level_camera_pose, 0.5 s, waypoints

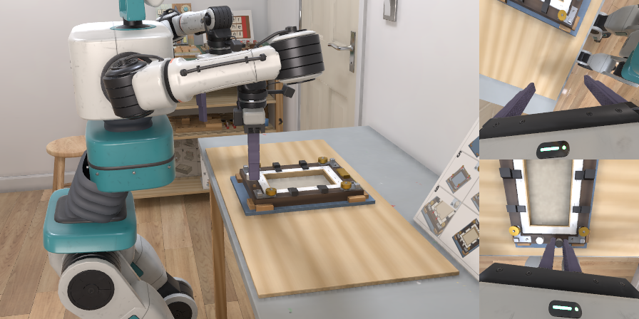R 22 492 1293, 0 100 0, 3 0 -100, 19. L -57 413 1570, 0 100 0, -76 0 -65, 128. Base. Camera 1350, -1 33 94, 100 3 0
R506623573500600500503500400019 L486603642500600500424500435128 B500500500

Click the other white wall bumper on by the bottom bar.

R506625573500600500503500400000
